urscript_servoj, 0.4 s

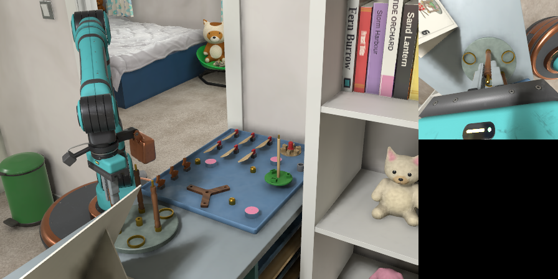R joints 45 7 98 0 75 -119, 528 -468 906, 0 0 -100, -96 28 0, 14. Camera 1266 -1148 1494, -49 76 -42, 85 52 -6
servoj([0.7868, 0.1182, 1.7036, 0.0013, 1.3127, -2.0769])
rq_move(223)

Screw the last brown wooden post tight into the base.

servoj([0.7853, 0.1209, 1.6995, -0.0025, 1.3192, -1.2734])
rq_move(255)
